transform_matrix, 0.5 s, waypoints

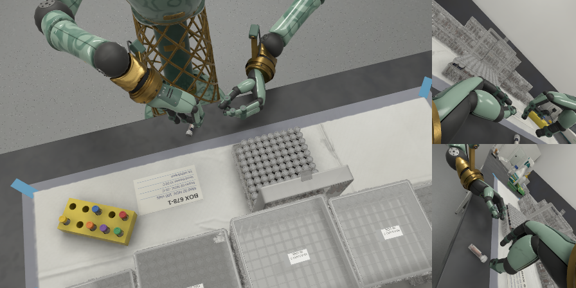R 516 -46 57, 6 5 -100, 50 86 7, 18, tips 13 18 105, 13 61 106, 5 37 63. L 510 38 57, 26 -97 0, -97 -26 0, 0, tips 17 -32 105, 18 -49 106, 4 -35 94. Camera 891 -72 705, -43 10 -90, 26 97 -2
right matrix: -0.862 0.502 0.064 0.516 0.505 0.862 0.048 -0.046 -0.031 0.074 -0.997 0.057; gripper: 0.018; thumb: 0.013 0.018 0.105; index: 0.013 0.061 0.106; middle: 0.005 0.037 0.063
left matrix: 0.003 -0.966 0.260 0.510 -0.003 -0.260 -0.966 0.038 1.000 0.002 -0.003 0.057; gripper: 0.000; thumb: 0.017 -0.032 0.105; index: 0.018 -0.049 0.106; middle: 0.004 -0.035 0.094

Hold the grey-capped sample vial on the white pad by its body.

right index: 0.014 0.061 0.106; middle: 0.005 0.036 0.063
left matrix: 0.003 -0.966 0.260 0.510 -0.003 -0.260 -0.966 0.038 1.000 0.003 -0.003 0.057; gripper: 0.025; thumb: 0.049 -0.086 0.062; index: 0.022 -0.119 0.083; middle: 0.004 -0.128 0.087
